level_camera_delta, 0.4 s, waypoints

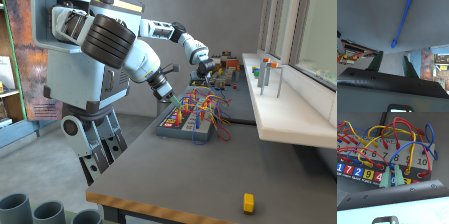R 50 267 854, 63 77 8, 13 0 -99, 11. L 176 300 1481, -21 65 73, -96 -1 -27, 52. Base. Camera 347, 1 32 95, 100 -2 0

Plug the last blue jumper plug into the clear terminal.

R499507502501500498489 L500500500500500500500
